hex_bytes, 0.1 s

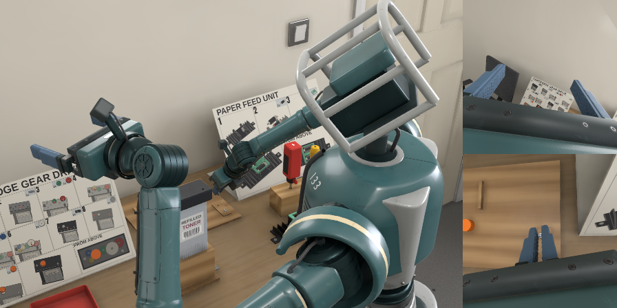R -45 1109 1626, -37 84 39, 72 0 69, 8. L -261 505 896, -77 11 63, 63 -7 78, 110. Base. Camera 1184, 0 52 86, 100 0 0

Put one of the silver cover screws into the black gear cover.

8407916FB8337FE7AAFFF800800800800800800000800800800
